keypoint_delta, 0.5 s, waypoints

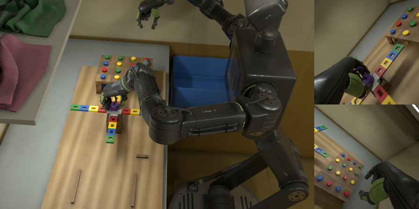R 10 883 1457, 0 100 0, -100 0 3, 21, tips 15 21 125, 15 72 125, 6 43 74, -10 40 66, -21 39 59. L -98 1023 1105, -1 100 -2, 93 1 -37, 23, tips 15 -30 123, 21 -68 125, 4 -69 125, -13 -64 122, -27 -66 109. Base. Camera 1161, 4 67 74, 100 -6 0

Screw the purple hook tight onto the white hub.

R500500500499500501499500501t500500499i500500500m500500501r500499500l500500500 L502502497471499488536501513t502477491i500515496m501507498r500500500l500500500 B500500500
